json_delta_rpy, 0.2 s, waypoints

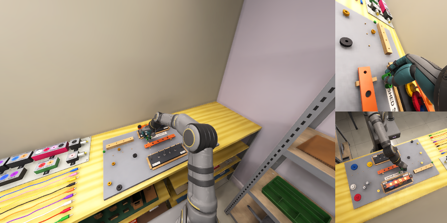R 571 20 53, 0 0 -100, 76 66 0, 7, tips 12 30 105, 20 48 106, 6 49 105. Base. Camera 21 121 624, 76 -35 -55, -42 -91 0

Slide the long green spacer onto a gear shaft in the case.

{"arm": {"position": {"x": -21.4, "y": -17.3, "z": 22.6}, "rotation": {"roll": 0.0, "pitch": 0.0, "yaw": -5.5}, "grip": 0.00, "thumb": {"thumb_x": 1.1, "thumb_y": 7.0, "thumb_z": -2.2}, "index": {"index_x": -0.8, "index_y": -3.9, "index_z": -1.2}, "middle": {"middle_x": -0.2, "middle_y": -3.6, "middle_z": -1.3}}, "base": {"forward": 0.1, "left": 0.0, "turn_left": 0.0}}
